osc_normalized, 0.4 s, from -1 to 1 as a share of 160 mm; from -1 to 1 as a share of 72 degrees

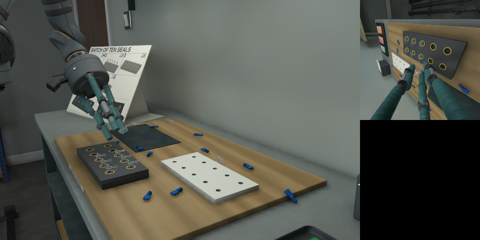R 428 -101 81, 15 -69 -71, -73 41 -55, 27. Base. Camera 223 -794 278, 47 85 -25, 87 -49 -4

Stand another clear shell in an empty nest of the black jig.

[-0.042, 0.016, 0.008, -0.240, 0.444, 0.392, 0.61, 0.000, 0.000, 0.000]
